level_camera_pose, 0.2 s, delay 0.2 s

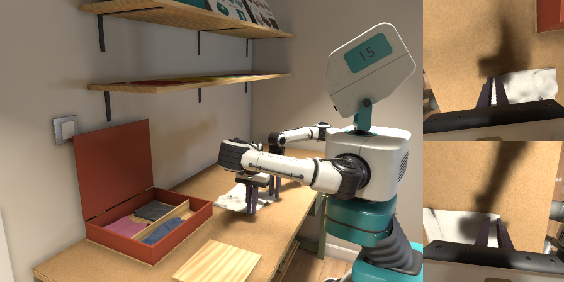R 286 583 1298, 0 100 0, 78 0 -63, 18. L 160 582 1136, 0 100 0, -86 0 50, 11. Base. Camera 596, 0 25 97, 100 1 0
R571646574500600500578500437018 L540646534500600500414500550011 B500500500

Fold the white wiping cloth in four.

R571646575500600500578500437011 L540646534500600500413500550003
